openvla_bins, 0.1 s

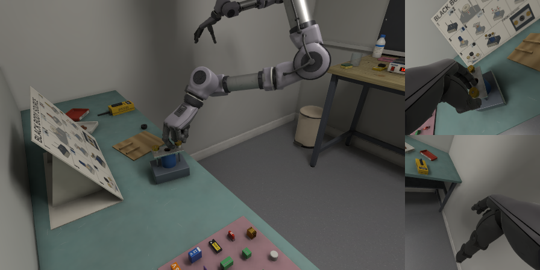R 18 -563 1484, 2 86 51, -97 -11 23, 96, tips 15 -12 123, 26 105 124, 5 106 125, -16 106 122, -40 102 103. L -85 23 836, 2 86 51, 82 -31 48, 31, tips 15 -24 124, 23 -70 125, 5 -70 125, -11 -40 66, -27 -37 59. Base. Camera 564, -2 -86 -51

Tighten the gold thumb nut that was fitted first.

128 128 128 128 128 128 255 128 128 128 128 128 128 128 128 128 128 128 128 128 128 128 128 128 128 128 128 128 60 128 128 128 128 128 128 128 128 128 128 128 128 128 128 128 128 128 128
